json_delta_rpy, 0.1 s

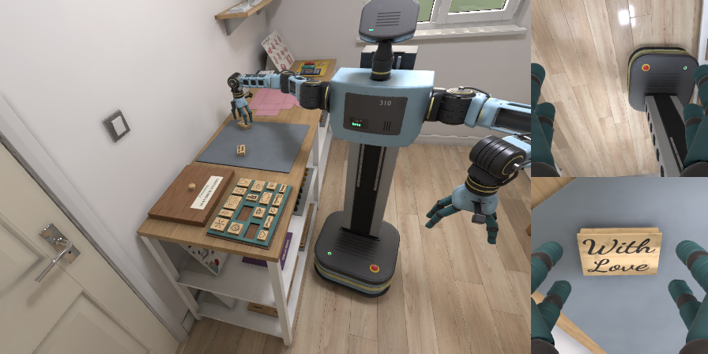R -120 -723 63, 0 0 -100, 37 93 0, 88, tips 19 -52 131, 19 52 131, -19 52 131, -19 -52 131. L 430 286 181, 0 0 -100, 0 -100 0, 112, tips 19 66 131, 19 -66 131, -19 -66 131, -19 66 131. Base. Camera 1023 110 777, -65 -42 -64, -45 88 -12

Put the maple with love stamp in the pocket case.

{"right": {"position": {"x": -0.2, "y": -0.1, "z": -6.6}, "grip": 0.79}}
